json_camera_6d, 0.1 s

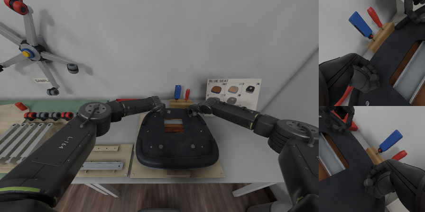R 220 64 741, -1 72 69, -32 -66 68, 13, tips 11 26 104, 21 52 105, 5 51 106, -8 34 49, -18 34 44. L 20 53 760, 1 72 69, -30 66 -68, 15, tips 12 -24 104, 20 -50 105, 5 -53 105, -9 -36 47, -18 -35 42. Base. Head 0 42. Camera 1439, 0 -74 -67
{"right": {"position": [0.220, 0.064, 0.741], "rotation": [-0.949, 0.214, -0.233, -0.316, -0.661, 0.681], "gripper": 0.013, "thumb": [0.011, 0.026, 0.104], "index": [0.021, 0.052, 0.105], "middle": [0.005, 0.051, 0.106], "ring": [-0.008, 0.034, 0.049], "little": [-0.018, 0.034, 0.044]}, "left": {"position": [0.020, 0.053, 0.760], "rotation": [0.953, 0.201, -0.225, -0.302, 0.664, -0.684], "gripper": 0.015, "thumb": [0.012, -0.024, 0.104], "index": [0.020, -0.050, 0.105], "middle": [0.005, -0.053, 0.105], "ring": [-0.009, -0.036, 0.047], "little": [-0.018, -0.035, 0.042]}, "base": [0.000, 0.000, 0.000], "head": [-0.001, 0.732]}

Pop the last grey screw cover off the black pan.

{"right": {"position": [0.220, 0.058, 0.736], "rotation": [-0.949, 0.214, -0.232, -0.316, -0.660, 0.681], "gripper": 0.000, "thumb": [0.014, 0.041, 0.099], "index": [0.018, 0.042, 0.102], "middle": [0.005, 0.043, 0.103], "ring": [-0.008, 0.034, 0.048], "little": [-0.018, 0.034, 0.043]}, "left": {"position": [0.020, 0.055, 0.762], "rotation": [0.953, 0.201, -0.225, -0.302, 0.665, -0.683], "gripper": 0.000, "thumb": [0.013, -0.036, 0.101], "index": [0.019, -0.046, 0.103], "middle": [0.005, -0.046, 0.103], "ring": [-0.009, -0.036, 0.047], "little": [-0.018, -0.035, 0.042]}, "base": [0.000, 0.000, 0.000], "head": [-0.001, 0.732]}
